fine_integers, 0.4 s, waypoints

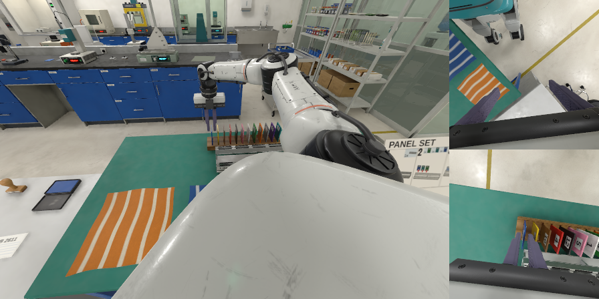R 467 -612 114, 0 0 -100, -84 -53 0, 18. L 406 173 338, 0 0 -100, 0 100 0, 128. Base. Head -62 42. Camera 109 -74 549, 35 -66 -67, -88 -47 0
46736,-61209,11395,27497,-15139,-48,1827,40555,17265,33777,-30,31412,-17,12800,0,0,0,-10824,7314

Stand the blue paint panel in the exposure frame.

46708,-61217,9343,27512,-15133,-22,1827,40565,17281,33770,-30,31412,-15,12800,-4,0,-1,-10814,7313
